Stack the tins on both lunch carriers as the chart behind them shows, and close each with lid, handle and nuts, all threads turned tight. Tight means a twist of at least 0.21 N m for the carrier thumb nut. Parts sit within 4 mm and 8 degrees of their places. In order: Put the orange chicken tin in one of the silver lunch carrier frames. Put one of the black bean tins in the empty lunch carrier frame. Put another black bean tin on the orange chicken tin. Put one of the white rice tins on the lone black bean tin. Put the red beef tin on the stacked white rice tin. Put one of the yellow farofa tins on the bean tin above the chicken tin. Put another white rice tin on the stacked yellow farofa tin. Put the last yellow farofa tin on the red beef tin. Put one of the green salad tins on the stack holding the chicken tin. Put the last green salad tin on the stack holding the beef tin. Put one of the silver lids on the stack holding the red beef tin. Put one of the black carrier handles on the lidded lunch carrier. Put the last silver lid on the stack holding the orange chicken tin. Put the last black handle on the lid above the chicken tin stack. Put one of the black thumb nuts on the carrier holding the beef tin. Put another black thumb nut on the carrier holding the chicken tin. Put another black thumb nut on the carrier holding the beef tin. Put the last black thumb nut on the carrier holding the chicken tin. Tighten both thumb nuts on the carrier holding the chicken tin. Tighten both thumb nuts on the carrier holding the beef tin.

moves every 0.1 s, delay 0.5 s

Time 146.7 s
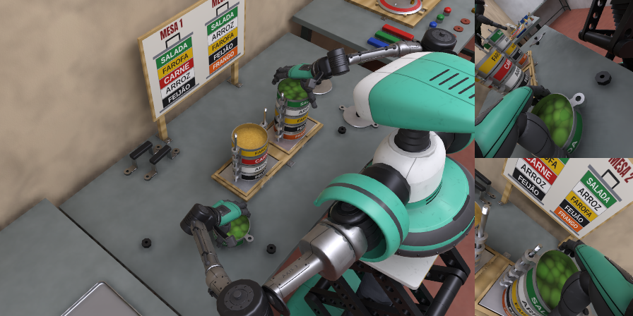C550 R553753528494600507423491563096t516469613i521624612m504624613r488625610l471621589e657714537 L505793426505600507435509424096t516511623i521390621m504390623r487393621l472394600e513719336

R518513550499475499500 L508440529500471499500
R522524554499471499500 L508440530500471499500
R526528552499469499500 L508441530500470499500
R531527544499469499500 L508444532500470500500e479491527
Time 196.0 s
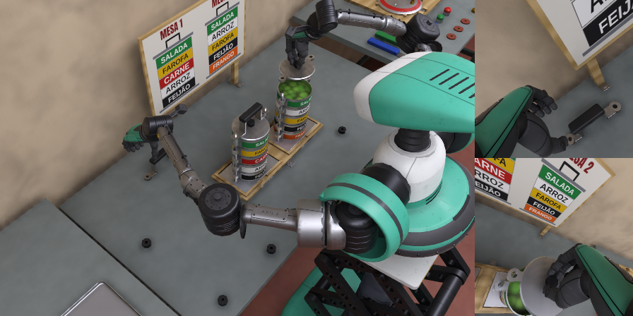C550 R553725533506599491450511586015t516530625i520560626m503560626r488554622l473555609e641704538 L438772484500600500576500434051t515486625i521420625m504421625r487420621l473419609e500720395

L502508502
Rt500517495
hold
hold
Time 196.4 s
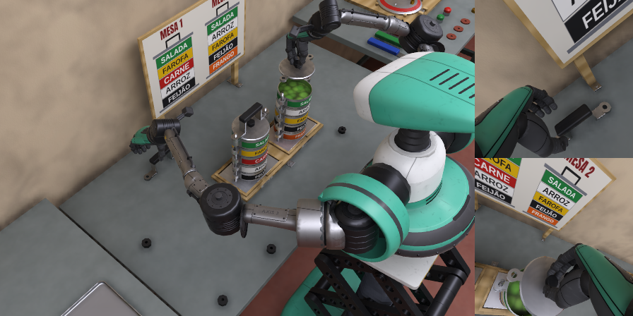C550 R553725533503600491445509583015t516530625i520560626m503560626r488554622l473555609e643704538 L442780488500600500576500435051t515486625i521420625m504421625r487420621l473419609e501723398

R500500499
R500502497
R500503496
R500504495501500500500
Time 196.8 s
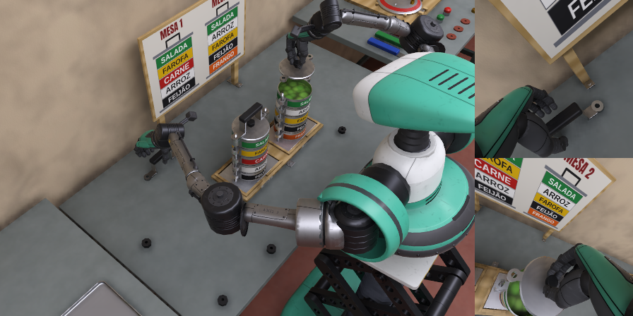C550 R553725533502600491445509583015t516530625i520560626m503560626r488554622l473555609e644705538 L444785490500600500576500435051t515486625i521420625m504421625r487420621l473419609e501725399

R500504495
R500504495
R500503496
R500503495
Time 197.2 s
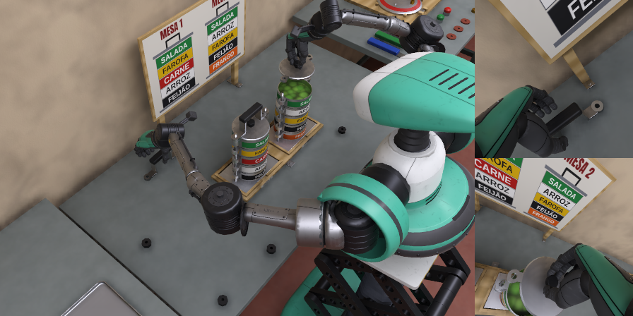C550 R553725533502600491445509583015t515530625i520560626m503561626r488554622l473555609e644705538 L444785490500600500576500435051t515486625i521420625m504421625r487420621l473419609e501725399

R501504496
R501505497
R500505499
R500505500
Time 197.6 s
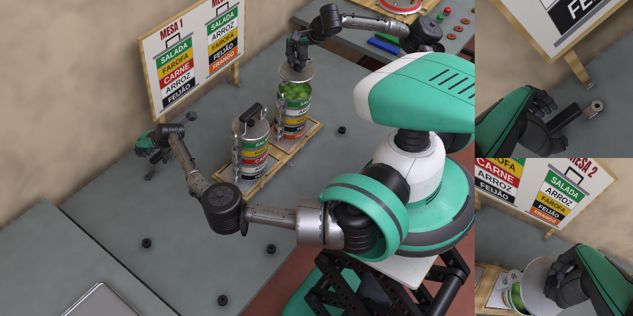C550 R553727531502600492445508583015t515530625i520560626m503561626r488554622l473555609e643705538 L444785490500600500576500435051t515486625i521420625m504421625r487420621l473419609e501725399

R500505500t500517495
R501505500
R500504500
R500504500
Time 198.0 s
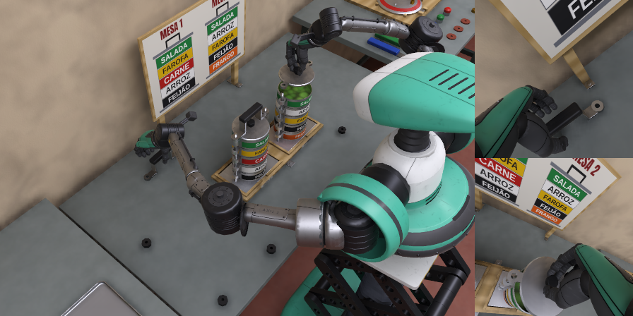C550 R553729530502600492445508583015t515530625i520560626m503561626r488554622l473555609e644706538 L444785490500600500576500435051t515486625i521420625m504421625r487420621l473419609e501725399

R500505499
R500505499
R500505500
R500504500
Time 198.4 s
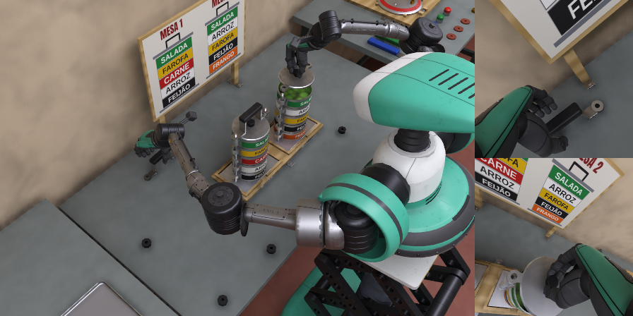C550 R553731530502600492445508583015t515530625i520560626m503561626r488554622l473555609e644707538 L444785490500600500576500435051t515486625i521420625m504421625r487420621l473419609e501725399

R501504500
R501504499
R500504500
R500503500
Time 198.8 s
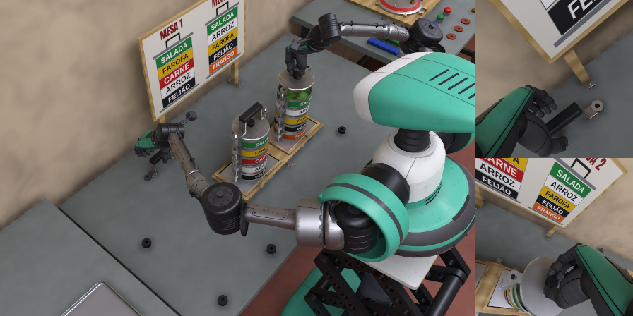C550 R553733530503600492445508583015t515530625i520560626m503561626r488554622l473555609e644708538 L444785490500600500576500435051t515486625i521420625m504421625r487420621l473419609e501725399

R500501500
hold
hold
R500498500
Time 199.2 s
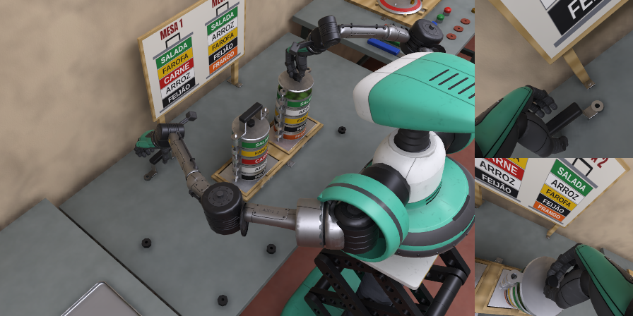C550 R553735530502600492445508583015t515530625i520560626m503561626r488554622l473555609e645708538 L444785490500600500576500435051t515486625i521420625m504421625r487420621l473419609e501725399

R500497499501500500500
R500493499504501497500
R499490498506502494500
R499492498505502494500
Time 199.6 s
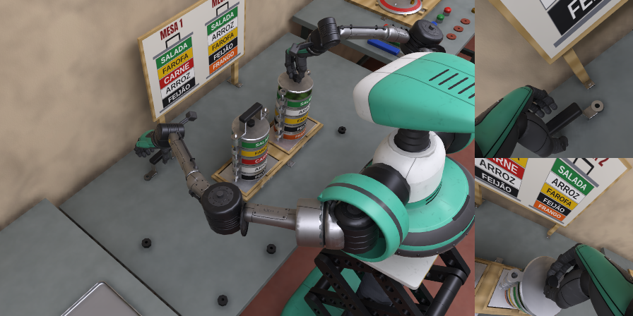C550 R553736530502600492445508583015t515530625i520560626m503561626r488554622l473555609e645709538 L444785490500600500576500435051t515486625i521420625m504421625r487420621l473419609e501725399

R499497499
hold
Ri500487495m501492496
hold
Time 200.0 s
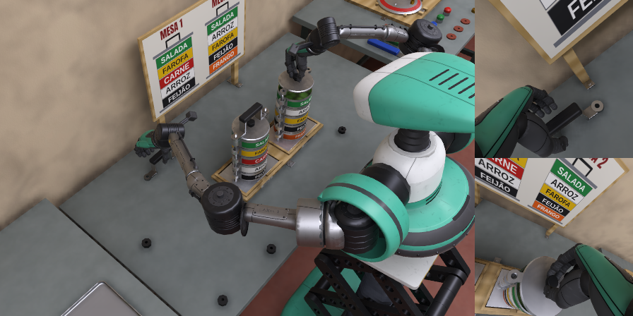C550 R553734530505600495446507584015t515530625i520560626m503561626r488554622l473555609e644708538 L444785490500600500576500435051t515486625i521420625m504421625r487420621l473419609e501725399

hold
hold
R500499500499500501500
R501500500499501502500
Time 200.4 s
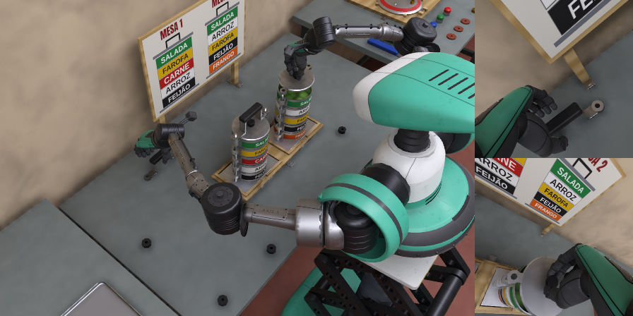C550 R553733530509600498447507585015t515530625i520560626m503561626r488554622l473555609e640707538 L444785490500600500576500435051t515486625i521420625m504421625r487420621l473419609e501725399

R501500500498501502500
R501501500498501502500e505498500
R501500501498502502500
R501501501499502502500
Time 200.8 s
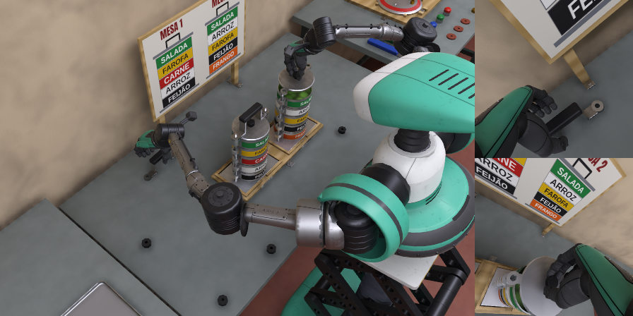C550 R553733529509600498447507585015t514529625i521559626m504560625r488554622l473555609e640707538 L444785490500600500576500435051t515486625i521420625m504421625r487420621l473419609e501725399

R500502500
R500504499
R500505500
R500505500
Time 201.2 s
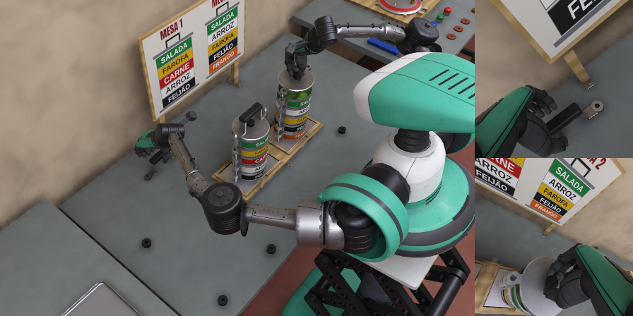C550 R553733530506600495448507585015t514529625i521559626m504560625r488554622l473555609e641707538 L444785490500600500576500435051t515486625i521420625m504421625r487420621l473419609e501725399

hold
hold
hold
R501500500
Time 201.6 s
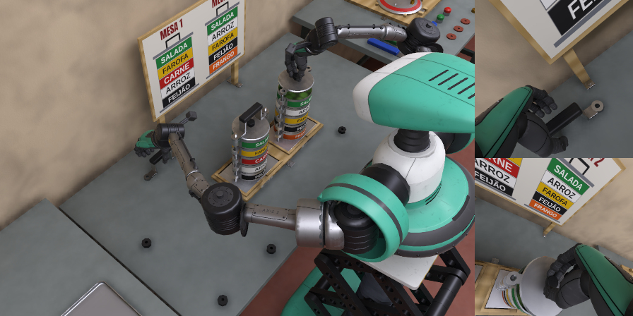C550 R553734530504600494449507586015t514529625i521559626m504560625r488554622l473555609e642707538 L444785490500600500576500435051t515486625i521420625m504421625r487420621l473419609e501725399

R501500500499501500500
R500501500498501500500
R500502500498501500500
R500504500
R500505500
R500506500
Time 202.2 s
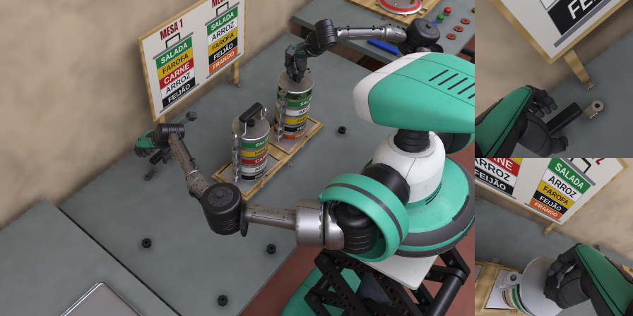C550 R553736530504600494449507586015t514529625i521559626m504560625r488554622l473555609e642707538 L444785490500600500576500435051t515486625i521420625m504421625r487420621l473419609e501725399

R500505500
R501505500t502518494i499489496m501493497
R501505500
R501506500
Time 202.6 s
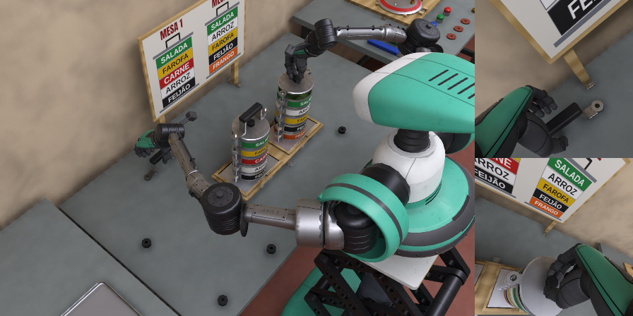C550 R553737530504600492450509586015t514529625i521559626m504560625r488554622l473555609e643708538 L444785490500600500576500435051t515486625i521420625m504421625r487420621l473419609e501725399

R500505500
R500505500
hold
R500501499
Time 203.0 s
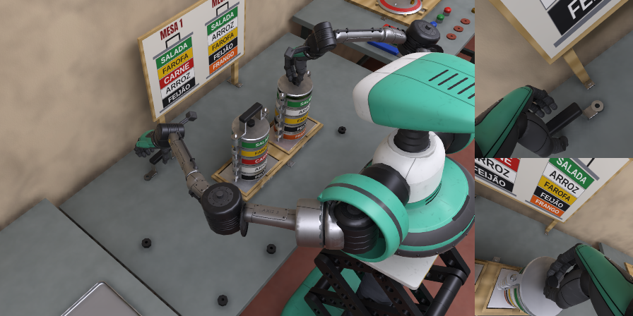C550 R553739530504600492450509586015t515529625i521559626m504560625r488554622l473555609e643709538 L444785490500600500576500435051t515486625i521420625m504421625r487420621l473419609e501725399

hold
hold
R500500500
Lt500494500i500505500m500505500r500505500l500506500
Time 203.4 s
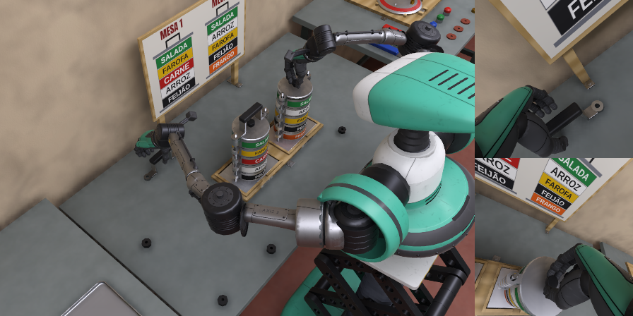C550 R553741530504600492450509586015t515529624i521559626m504560625r488554622l473555609e643710538 L444785490500600500576500435051t515486625i521420625m504421625r487420621l473419609e501725399

hold
Li500505500m500505500r500505500l500506500
Lt499495500i500504500m500505500r500505500l500506500
Li500504500m500505500r500505500l500506500
Lt500496500i500504500m500505500r500505500l500505500
Lt500495500i500504500m500505500r500505500l500505500
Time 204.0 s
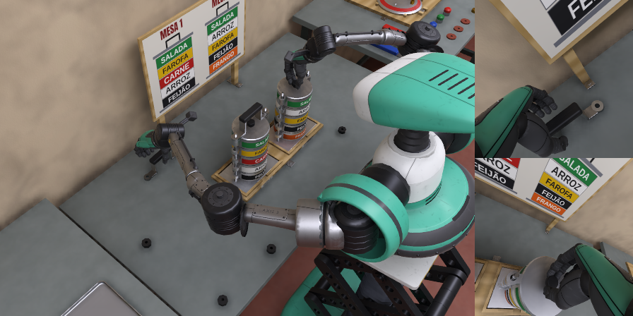C550 R553742530504600492450509586016t515529624i521559626m504560625r488554622l473555609e643710538 L444785490500600500576500435048t515485625i521421625m504422625r487421621l473420609e501725399

Lt500495500i500504500m500505500r500505500l500505500
Lt500495500i500504500m500505500r500505500l500505500
Lt500495500i500504500m500505500r500505500l500505500
Lt500495500i500504501m500505500r500505500l500505500
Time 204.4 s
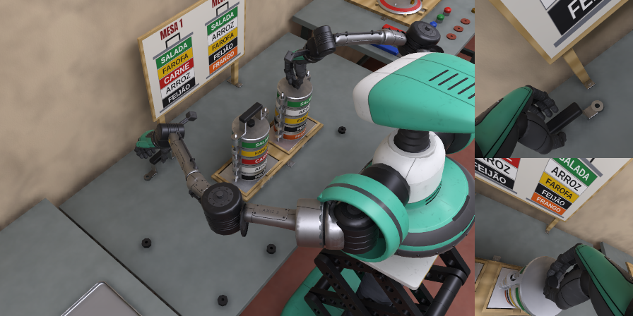C550 R553742530504600492450509586016t515529624i521559626m504560625r488554622l473555609e643710538 L444785490500600500576500435035t515478625i521428625m504429625r487429621l473429609e501725399

Lt500500499i500504501m500500499r500505500l500505500
Li500505500m500499499r500501500l500505500
Lt500491498i500502499m500502499r500501500l500501500
Lt501483496i500504498m500505499r500501500
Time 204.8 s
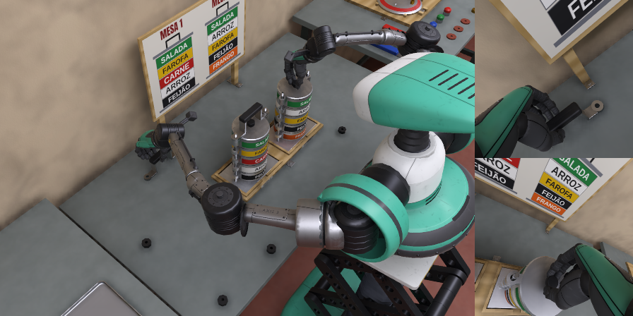C550 R553742530504600492450509586016t515529624i521559626m504560625r488554622l473555609e643710538 L444785490500600500576500435024t515473625i521433625m504435625r487435621l472435609e501725399

Lt502477494i500508497m500506499r501503499
Rt503519494m500494497 Li500510497m500506498r501504499
Lt501481494m500507498
Lt500481494i499511497
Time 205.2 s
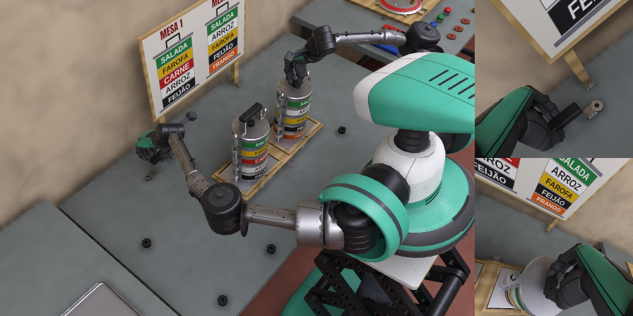C550 R553742530504600492450509586016t515529624i521559626m504560625r488554622l473555609e643710538 L444785490500600500576500435022t515474625i521437626m504436625r487439622l472441609e501725399

hold
hold
Rt501509498i500494498m500497499 L500491500
Rt500499500i500499500m500499500 L502481501
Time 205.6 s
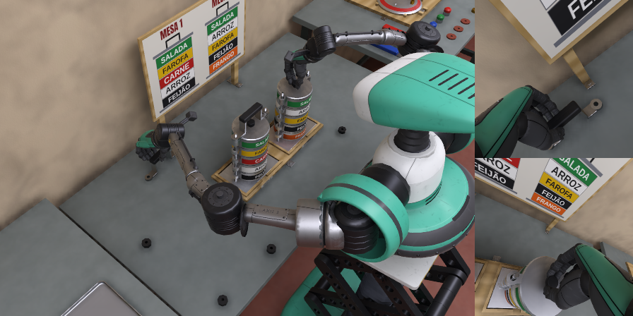C550 R553742530504600492450509586016t515529624i521559626m504560625r488554622l473555609e643710538 L444785490500600500576500435019t516470625i521435626m504437625r488439622l472441609e501725399

Ri500501500m500501500r500501500l500501500 L512469504
R501499500t500499500i500502500m500502500r500502500l500502500 L524464508
R501490500t500499500i500503500m500503500r500503500l500503500 L538464514500501500500
R503480501t500498500i500503500m500503500r500504500l500504500 L546467517500502499500e498485499
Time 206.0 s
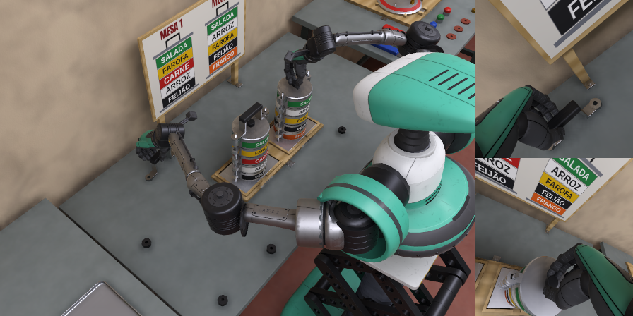C550 R553742530504600492450509586015t515529624i521559626m504560625r488554622l473555609e643710538 L444785490499600500576500435019t516470625i520436626m503438625r488440622l472441609e501725399

R513471506501498500500t500493500i500510500m500508500r500508499l500512500 L551469518500503499500t498481494r500503499e499485503
R527469513501495500500t500489500i500514500m500513500r500520500l499519500 L552468518e501485506
R543472521502492501500t500485500i500517499m500516500r500523500l500521500 L553468518500502500500e502487511
R554479526502490502500t500491500m500512500l500515500 L553468519500502500500e503487514
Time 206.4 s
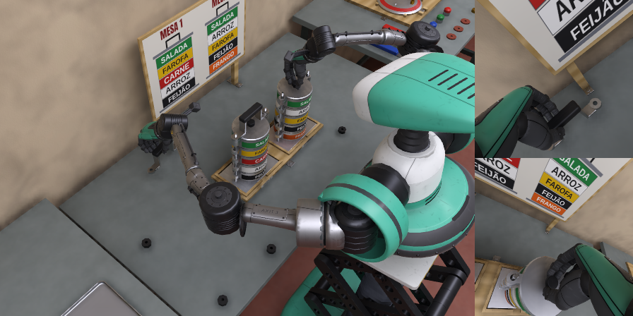C550 R553742530504600492450509586019t515527625i521561626m504562625r488554622l473556609e643710538 L448775491499600500576501435019t516470625i520435626m503438625r488440622l472441609e500721397

R559484528502489502500r500508500l501508499 L552470519499502500500e505487518
R558484528502489501500i500502500r500503500 L551469519499502500500e506485519
R557484528503489501500 L551469518500502500500e508484521
R557485527502489501500 L551469518500502500500
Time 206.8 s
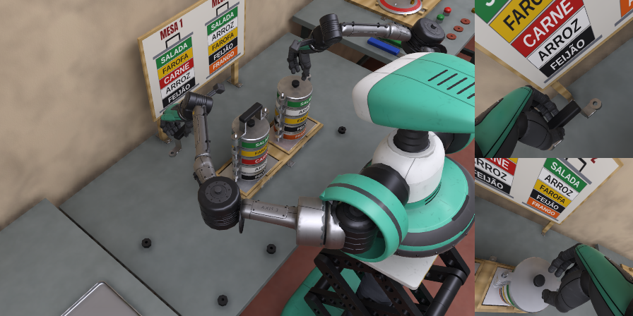C550 R557732532505600493448508585035t515520625i521571626m504570625r488565622l472569610e648707538 L467762498500600501574501433019t516470625i520436626m503438625r487440622l472441609e500716397

R553485525502490502500 L551468518500503500500
R547488523502491501500 L551470518
R533491517501494501500 L551469518500502500500
R520494511500496500500 L550469519500502500500t498481494m501507497e520480529
